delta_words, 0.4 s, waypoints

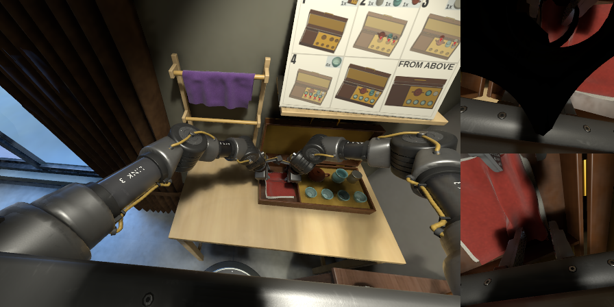R 277 715 438, 2 95 31, 9 -31 95, 36. L 182 714 448, 44 86 24, -10 31 -95, 36. Base. Head 5 52. Camera 758, 0 78 62, 100 0 0

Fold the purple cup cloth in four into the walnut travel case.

R left 5 up 62 near 16 tipaway 7 tipright 1 L left 5 up 61 near 17 tipaway 7 ccw 1 B500500500 E500500
